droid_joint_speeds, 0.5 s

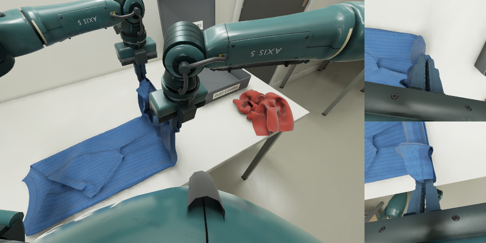R joints 104 11 -96 108 -87 77 -119, 372 52 1002, 14 11 -98, 58 -82 -1, 4. L joints 97 31 -95 73 -87 90 -103, 572 195 999, 5 5 -100, 58 -82 -1, 3. Torso joints 394. Base. Head 6 49. Camera 107 7 1319, 66 7 -75, 10 -99 0

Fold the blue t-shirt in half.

[0.00, 0.00, 0.00, 0.00, 0.00, 0.00, 0.00, 0.99, 0.00, 0.00, 0.00, 0.00, 0.00, 0.00, 0.00, 1.00, 0.000, -0.111, 0.158, 0.004, 0.00, 0.00]
